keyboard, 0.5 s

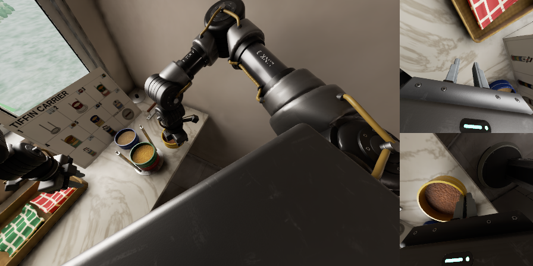R -96 535 291, 0 100 0, 59 0 -81, 4. L -467 535 124, 0 100 0, -32 0 95, 30. Base. Camera 648, 0 84 54, 100 0 0

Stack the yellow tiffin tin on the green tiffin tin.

R> a3 r51 s45 q20 x4
